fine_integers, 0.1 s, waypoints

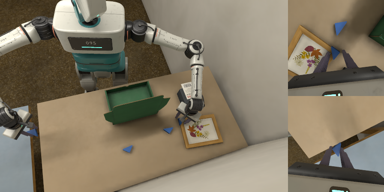R 506 -331 948, 0 0 -100, 92 -38 0, 33. L 441 521 881, 0 0 -100, -61 -79 0, 54. Base. Camera 746 158 1959, -40 11 -91, 5 99 10
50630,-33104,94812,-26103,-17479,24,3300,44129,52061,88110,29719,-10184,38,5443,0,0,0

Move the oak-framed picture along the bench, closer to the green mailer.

50627,-33111,94814,-26069,-17578,37,1972,44039,52606,90990,29720,-10189,22,5443,1,2,0
